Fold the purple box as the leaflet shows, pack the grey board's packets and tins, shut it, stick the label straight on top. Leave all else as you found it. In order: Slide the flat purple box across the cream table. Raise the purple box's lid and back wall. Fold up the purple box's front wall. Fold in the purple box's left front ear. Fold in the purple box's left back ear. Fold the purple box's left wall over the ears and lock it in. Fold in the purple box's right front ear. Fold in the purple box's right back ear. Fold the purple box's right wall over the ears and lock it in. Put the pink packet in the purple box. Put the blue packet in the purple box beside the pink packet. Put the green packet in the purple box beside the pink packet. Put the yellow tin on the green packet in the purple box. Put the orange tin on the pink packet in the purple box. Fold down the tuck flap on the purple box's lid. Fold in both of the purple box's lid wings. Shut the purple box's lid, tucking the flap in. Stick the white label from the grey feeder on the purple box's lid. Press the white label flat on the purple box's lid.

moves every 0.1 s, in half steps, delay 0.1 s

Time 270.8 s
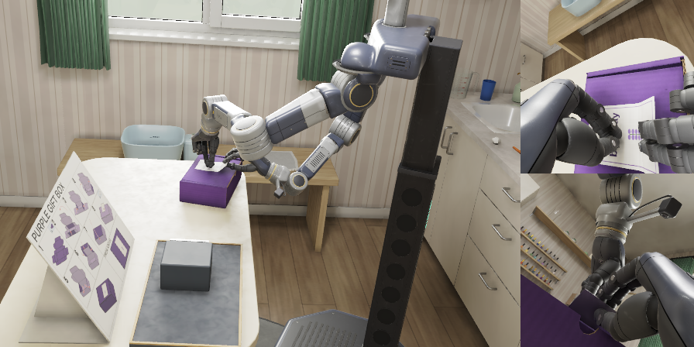C525 R488704696404525516474403496000t516538624i524551624m507549625r490543556l478542551e585689744 L474707698506599485536484408000t514461624i523454624m506453624r490459560l478460555e502649607

Rt499512496i499497499m499495497 Lr500499497l500499498
R493500493t500504499i500499500m500498499 Ll500499498
R492498494t500499500i500501500m500501500
R492500494t500499500i500502500m500502500
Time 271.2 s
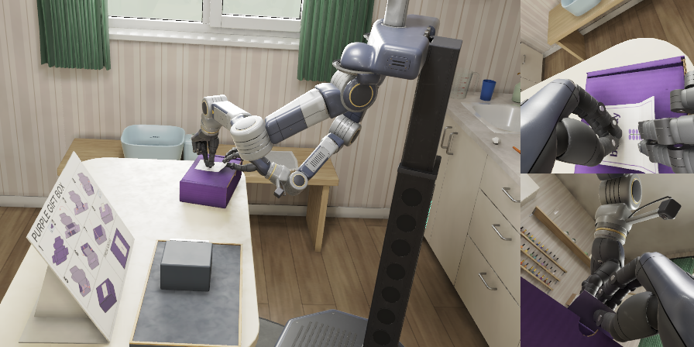C525 R488703696404524516475403496000t516536625i524552625m507550625r490543556l478542551e586689744 L474707698506599485536483408000t514460624i523455623m506453623r490457557l478459552e502649607

R490502493t500499499i500504500m500504500 Li498503499r500499499
R490504493t500499499i500505500m500505500
R492504494t500497499i500506500m500510500r500498504l501498504
R501504490500500497500i500505501r500499504l500499503
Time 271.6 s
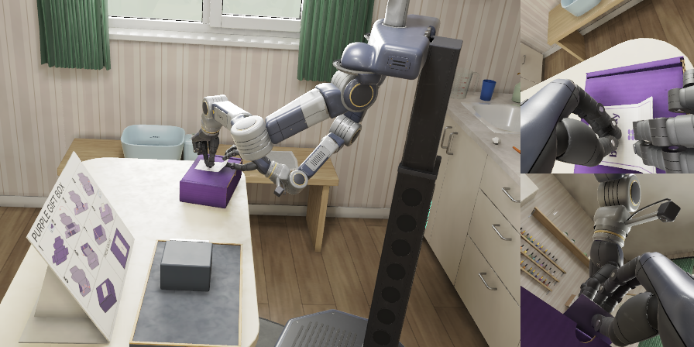C525 R488702695404524516475403496008t516531625i524555625m507553625r490543556l478542551e586689744 L474707698506599485536484408000t513460624i522455623m506453623r490457557l478458551e502650607

R513504487499500496500t499500499i500504501r500498507l501498505
R518502487499500496500r500500504l500500503e537502517
R525502483499500493500t497507498r500501503l500500503
R530502482499500493500t497509498r500500502l500500502
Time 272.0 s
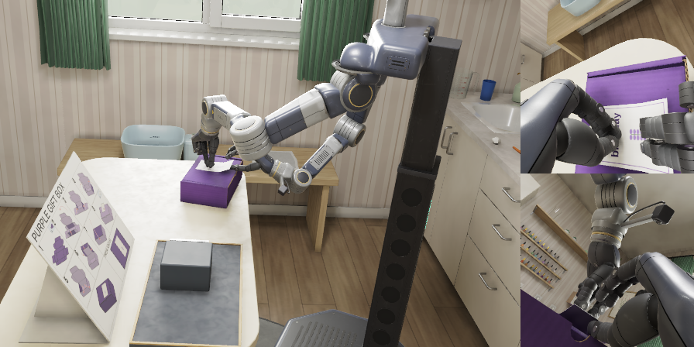C525 R491702695405527517472404496024t517523625i524561625m507562625r490541563l478540556e590689744 L474707698507599484535483408000t514460624i522455624m506453623r490457556l478458551e502649607

R531498483499500493500t497510498r500500502
R541484482497500492500t498511497l501500501
R554470480497500489500t498512497r500499501l501500501 Lt503483494i500502499m500505498
R561464479497500486500t498514496r500499501 Lt502487496i501500500m500502500
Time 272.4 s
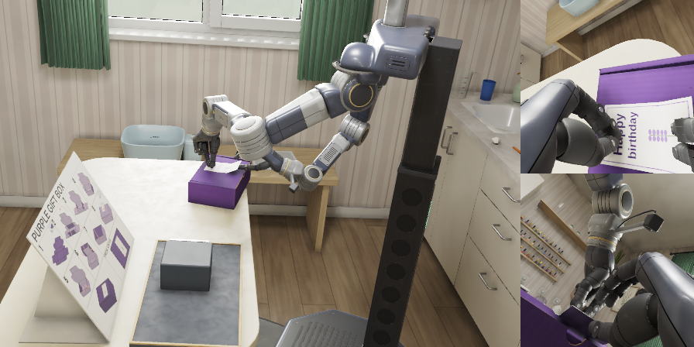C525 R500700694407533517467406498024t516523626i524561625m507562625r490541565l478540558e594689747 L475707698507599484535483408000t514461624i522456623m506453623r490457556l478458551e502650607

R559464480497500486500t498516496l500499501 Lt502486495m499502499r500501500
R541476484499498490500 Lt501484494i499502499m499502498r500501501
R508498494500500494500t500503499r500500501 Lt502484494m499503498
Rt501496502 Lt502483494i499503499m500504498
